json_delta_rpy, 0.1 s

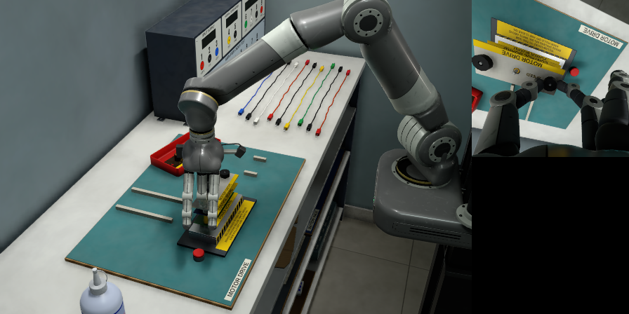R 581 186 151, 0 0 -100, -19 98 0, 21, tips 0 -24 175, 30 114 166, 0 20 177, -30 116 164. Base. Camera 207 1214 992, 23 -80 -55, -96 -27 -1

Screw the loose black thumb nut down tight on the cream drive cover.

{"arm": {"rotation": {"roll": 0.1, "pitch": -0.2, "yaw": -11.6}, "grip": 0.04, "index": {"index_x": 0.0, "index_y": -2.3, "index_z": 1.9}, "ring": {"ring_x": 0.0, "ring_y": -2.4, "ring_z": 1.3}}}
